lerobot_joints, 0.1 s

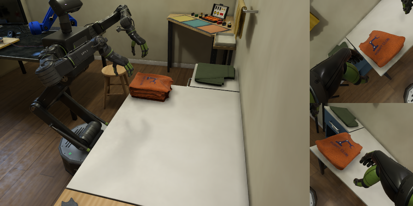R joints 102 57 -81 125 77 -75 56, 439 -152 198, 0 8 -100, 96 29 3, 56, tips 15 11 124, 21 82 125, 4 82 125, -13 83 121, -28 85 109. L joints 123 53 -106 125 81 -63 62, 435 136 197, -1 -8 -100, -96 28 -2, 57, tips 15 -11 124, 21 -82 125, 4 -83 125, -13 -83 122, -27 -85 109. Torso joints 329. Base. Camera 923 -1228 776, -22 80 -56, 97 26 -2
{"right_j1.pos": 101.5, "right_j2.pos": 56.9, "right_j3.pos": -81.4, "right_j4.pos": 124.9, "right_j5.pos": 77.2, "right_j6.pos": -74.8, "right_j7.pos": 55.7, "right_grip.pos": 59, "right_thumb_x.pos": 15.0, "right_thumb_y.pos": 10.9, "right_thumb_z.pos": 124.4, "right_index_x.pos": 21.1, "right_index_y.pos": 82.1, "right_index_z.pos": 125.1, "right_middle_x.pos": 4.1, "right_middle_y.pos": 82.3, "right_middle_z.pos": 125.2, "right_ring_x.pos": -12.8, "right_ring_y.pos": 82.9, "right_ring_z.pos": 121.5, "right_little_x.pos": -27.8, "right_little_y.pos": 85.1, "right_little_z.pos": 109.2, "left_j1.pos": 122.9, "left_j2.pos": 53.2, "left_j3.pos": -106.2, "left_j4.pos": 125.3, "left_j5.pos": 81.3, "left_j6.pos": -63.1, "left_j7.pos": 62.3, "left_grip.pos": 59, "left_thumb_x.pos": 15.2, "left_thumb_y.pos": -10.9, "left_thumb_z.pos": 124.2, "left_index_x.pos": 20.6, "left_index_y.pos": -82.0, "left_index_z.pos": 125.4, "left_middle_x.pos": 3.8, "left_middle_y.pos": -82.8, "left_middle_z.pos": 125.4, "left_ring_x.pos": -12.8, "left_ring_y.pos": -83.0, "left_ring_z.pos": 121.8, "left_little_x.pos": -27.1, "left_little_y.pos": -84.9, "left_little_z.pos": 109.2, "t1.pos": 328.7, "forward.pos": 0.0, "left.pos": 0.0, "turn_left.pos": 0.0}

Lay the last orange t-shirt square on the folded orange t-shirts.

{"right_j1.pos": 102.9, "right_j2.pos": 60.0, "right_j3.pos": -80.9, "right_j4.pos": 122.6, "right_j5.pos": 80.8, "right_j6.pos": -75.7, "right_j7.pos": 52.0, "right_grip.pos": 59, "right_thumb_x.pos": 15.1, "right_thumb_y.pos": 11.0, "right_thumb_z.pos": 124.4, "right_index_x.pos": 21.1, "right_index_y.pos": 82.0, "right_index_z.pos": 125.1, "right_middle_x.pos": 4.1, "right_middle_y.pos": 82.9, "right_middle_z.pos": 125.0, "right_ring_x.pos": -12.7, "right_ring_y.pos": 83.0, "right_ring_z.pos": 121.4, "right_little_x.pos": -27.7, "right_little_y.pos": 85.1, "right_little_z.pos": 109.2, "left_j1.pos": 124.3, "left_j2.pos": 57.0, "left_j3.pos": -105.5, "left_j4.pos": 123.7, "left_j5.pos": 85.1, "left_j6.pos": -65.2, "left_j7.pos": 57.9, "left_grip.pos": 59, "left_thumb_x.pos": 15.2, "left_thumb_y.pos": -11.0, "left_thumb_z.pos": 124.3, "left_index_x.pos": 20.6, "left_index_y.pos": -81.8, "left_index_z.pos": 125.4, "left_middle_x.pos": 3.8, "left_middle_y.pos": -83.4, "left_middle_z.pos": 125.1, "left_ring_x.pos": -12.8, "left_ring_y.pos": -83.0, "left_ring_z.pos": 121.8, "left_little_x.pos": -27.0, "left_little_y.pos": -85.1, "left_little_z.pos": 109.1, "t1.pos": 329.2, "forward.pos": 0.2, "left.pos": -0.2, "turn_left.pos": 0.0}
